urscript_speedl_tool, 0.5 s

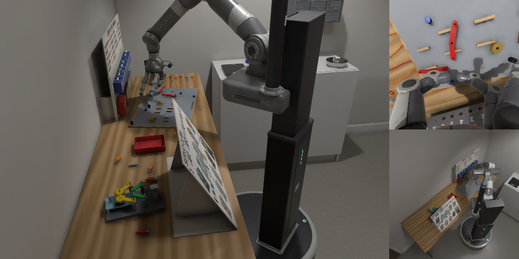R -232 690 1704, 1 100 2, -40 2 -91, 10, tips 0 -18 158, 30 125 157, 0 15 160, -30 124 157. Base. Camera 1611, -2 50 87, 100 4 0

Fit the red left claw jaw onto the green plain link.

speedl(in_tool([-0.018, -0.038, 0.004, 0.00, 0.00, 0.00]), a=5)
rq_move(238)
set_thumb([0.000, 0.000, 0.000])
set_index([0.000, 0.000, 0.000])
set_middle([0.000, 0.000, 0.000])
set_ring([0.000, 0.000, 0.000])
set_base([0.000, 0.000, 0.000])
